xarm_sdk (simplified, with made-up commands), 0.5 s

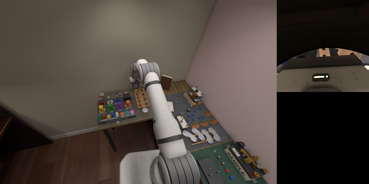R 760 81 786, 0 0 -100, 12 -99 0, 37. Base. Camera 3 141 1528, 68 -8 -73, -11 -99 0
arm.set_servo_cartesian([759.9, 81.4, 786.2, -179.9, 0.2, 7.2])
arm.set_gripper_position(289)
base.move(0.0, 0.0, 0.0)

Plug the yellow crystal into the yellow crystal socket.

arm.set_servo_cartesian([759.1, 81.5, 754.8, -180.0, -0.2, 7.2])
arm.set_gripper_position(220)
base.move(0.2, 0.0, 0.0)
